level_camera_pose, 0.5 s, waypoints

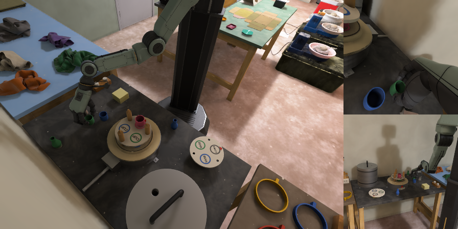R -382 770 572, 0 100 0, -40 0 -92, 37, tips 20 26 149, 30 82 150, 9 83 150, -13 49 79. Base. Camera 816, 6 78 63, 100 -8 0
R404692393500600500460500408037t500500500i500500500m500500500r500500500 B500500500

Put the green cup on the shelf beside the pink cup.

R405685392500600500461500408021t500507499i500498500m500496499r500500494
